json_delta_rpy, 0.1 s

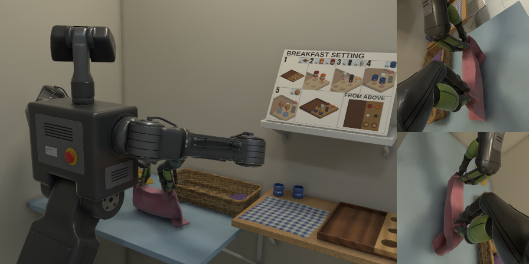R 397 -12 155, 11 -4 -99, 36 93 0, 0, tips 14 37 124, 21 52 126, 5 51 127, -13 47 121, -28 49 109. L 397 123 152, 11 4 -99, -40 92 -1, 0, tips 15 -35 125, 21 -52 126, 4 -49 127, -13 -47 122, -28 -49 110. Base. Camera -708 -872 707, 81 53 -23, 55 -83 2

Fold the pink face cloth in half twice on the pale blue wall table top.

{"right": {"position": {"x": -12.3, "y": 0.2, "z": -13.4}, "rotation": {"roll": 0.1, "pitch": 0.4, "yaw": 0.6}}, "left": {"position": {"x": -11.6, "y": 0.4, "z": -13.4}, "rotation": {"roll": -0.2, "pitch": 0.5, "yaw": -0.6}}}
